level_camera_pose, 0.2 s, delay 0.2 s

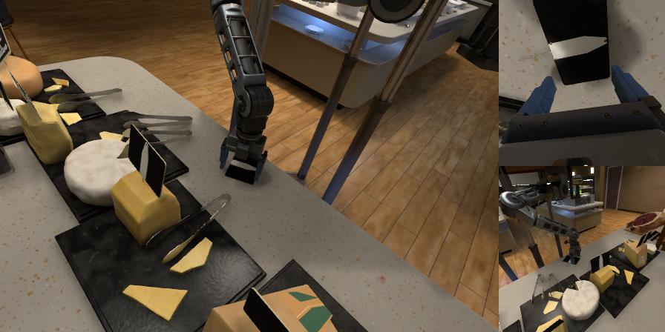R 71 555 593, -1 100 1, 96 1 -28, 94. Camera 1435, 12 67 74, 98 -17 0
R518639398499600501596501472094

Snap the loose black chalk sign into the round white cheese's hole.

R519641399499600501596501473094
